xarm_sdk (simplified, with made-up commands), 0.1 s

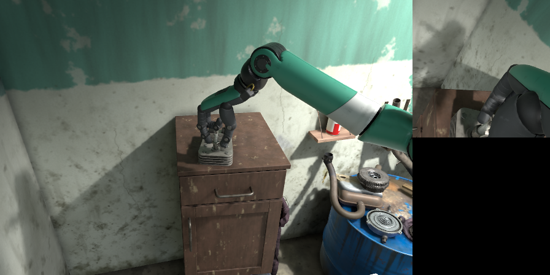R 406 341 859, 0 -1 -100, 68 73 -1, 12, tips 21 35 153, 23 81 155, 9 53 92. Camera -307 542 1297, 84 -20 -50, -24 -97 0
arm.set_servo_cartesian([406.5, 341.3, 859.2, -179.6, 0.4, 136.9])
arm.set_gripper_position(84)
arm.move_thumb(21.0, 34.9, 153.2)
arm.move_index(23.2, 81.0, 154.5)
arm.move_middle(8.9, 53.3, 91.7)

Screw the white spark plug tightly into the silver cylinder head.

arm.set_servo_cartesian([407.6, 342.3, 859.0, -179.9, -0.2, 158.4])
arm.set_gripper_position(82)
arm.move_thumb(21.3, 35.0, 153.2)
arm.move_index(23.1, 80.9, 154.5)
arm.move_middle(8.9, 54.1, 93.3)
